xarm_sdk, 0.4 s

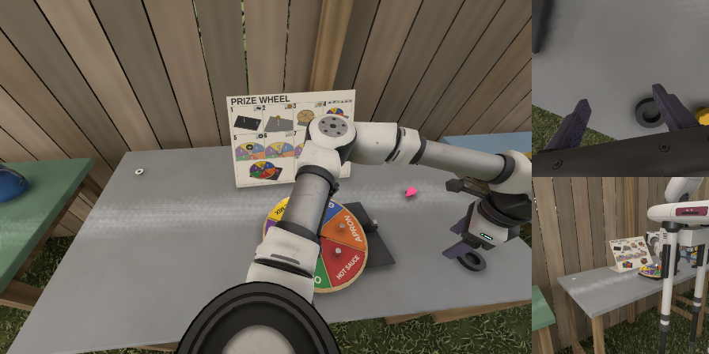R 429 -492 76, 0 1 -100, 67 -74 -1, 78. Base. Camera 249 -7 547, 68 -6 -73, -9 -100 0
arm.set_servo_cartesian([429.4, -492.0, 75.7, -179.4, -0.5, 42.2])
arm.set_gripper_position(604)
base.move(0.0, 0.0, 0.0)

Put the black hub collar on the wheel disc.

arm.set_servo_cartesian([398.1, -565.1, 62.5, -179.9, -0.5, 42.0])
base.move(0.0, -0.2, 0.0)
